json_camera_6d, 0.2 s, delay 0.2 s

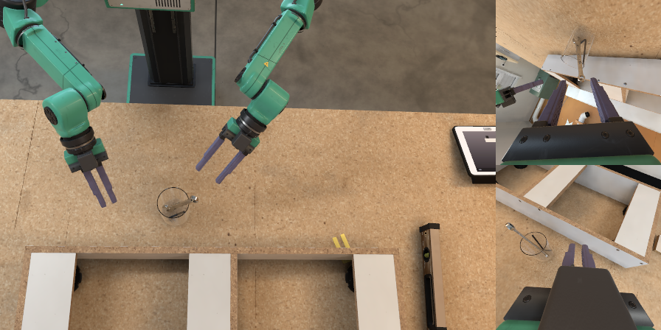R -318 78 1081, 24 84 48, -90 38 -21, 13. L -90 17 1141, -62 72 29, 78 52 35, 48. Camera 1281, 9 -31 -95
{"right": {"position": [-0.318, 0.078, 1.081], "rotation": [0.359, 0.383, -0.851, -0.901, 0.379, -0.210], "gripper": 0.013}, "left": {"position": [-0.090, 0.017, 1.141], "rotation": [-0.101, -0.447, 0.889, 0.775, 0.525, 0.352], "gripper": 0.048}}

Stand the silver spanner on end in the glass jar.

{"right": {"position": [-0.318, 0.078, 1.081], "rotation": [0.359, 0.385, -0.850, -0.902, 0.377, -0.210], "gripper": 0.013}, "left": {"position": [-0.066, -0.010, 1.130], "rotation": [-0.097, -0.451, 0.887, 0.774, 0.526, 0.352], "gripper": 0.048}}
